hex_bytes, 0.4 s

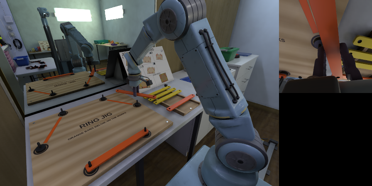R -33 324 643, 0 100 -1, 39 0 92, 24. Base. Camera 399, -1 44 90, 100 3 0

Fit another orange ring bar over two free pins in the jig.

84F7F18167EF80B77AFFF800800800
